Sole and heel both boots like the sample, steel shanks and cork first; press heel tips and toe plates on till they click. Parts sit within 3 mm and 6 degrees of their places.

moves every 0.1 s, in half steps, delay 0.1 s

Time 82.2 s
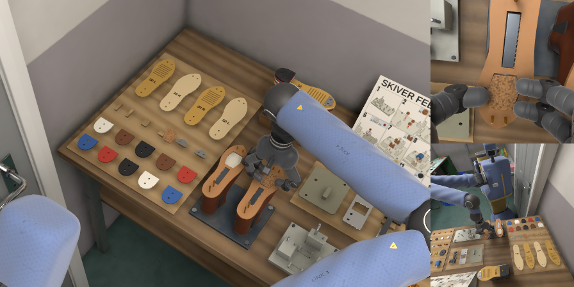C554 R567813450500600500414500551030t500473658i515525660m485525660e619704357

hold
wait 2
Rt500503499i500497499m500497499
Rt500501500i500499500m500499500
Rt500498500i500502500m500502500
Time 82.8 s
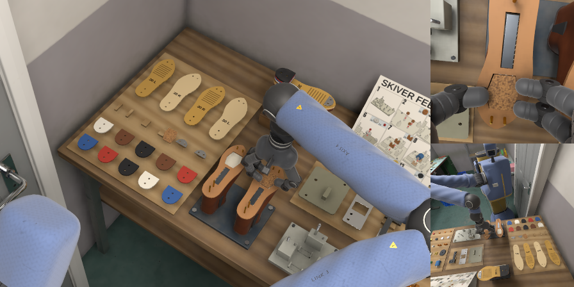C554 R567813450500600500414500551030t500472659i515525660m485525660e618704357

Rt500497500i500503500m500503500
Rt500496500i500505500m500504500
Rm500503500
Rt500499500m500502500
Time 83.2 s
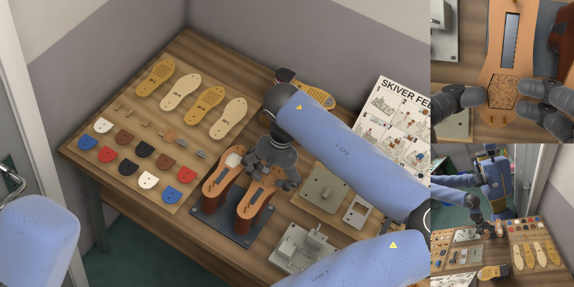C554 R567813450500600500414500551036t500469659i515528660m485528660e618704357

hold
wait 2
R497490499t500495500i500505500m500505500
R494480501502498499500
R486470508502496499500
